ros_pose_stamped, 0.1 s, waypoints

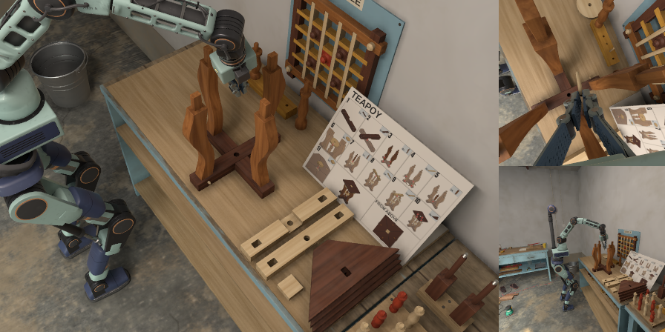R 520 -362 316, 27 21 -94, 96 -17 23, 6. Base. Camera -38 -1112 1247, 37 46 -81, 79 -61 1
pose: {position: {x: 0.5199, y: -0.3620, z: 0.3161}, orientation: {x: 0.745, y: 0.644, z: 0.173, w: 0.007}}
gripper: {position: 0.0063}
base: {forward: 0.0000, left: 0.0000, turn_left: 0.000}

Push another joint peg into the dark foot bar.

pose: {position: {x: 0.4750, y: -0.3983, z: 0.2880}, orientation: {x: 0.807, y: 0.549, z: 0.215, w: -0.038}}
gripper: {position: 0.0004}
base: {forward: 0.0000, left: 0.0005, turn_left: 0.000}
